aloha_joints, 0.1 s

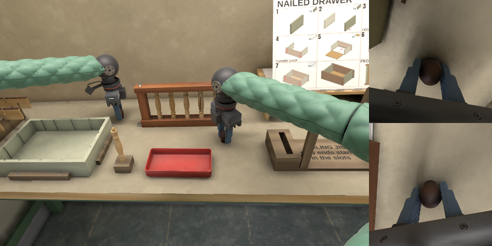R joints 89 45 -92 98 89 -87 -77, 807 -212 820, 0 0 -100, -77 -64 0, 31. L joints 99 38 -107 85 97 -79 156, 887 227 819, 0 0 -100, 94 34 0, 31. Torso joints 511. Camera 155 -271 1360, 77 24 -59, 24 -97 -7
[1.725, 0.655, -1.866, 1.491, 1.701, -1.387, 2.723, 0.28, 1.547, 0.792, -1.605, 1.719, 1.554, -1.512, -1.340, 0.28, 0.511]

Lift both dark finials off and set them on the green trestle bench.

[1.724, 0.655, -1.866, 1.491, 1.702, -1.386, 2.723, 0.46, 1.547, 0.792, -1.607, 1.722, 1.546, -1.508, -1.337, 0.46, 0.511]
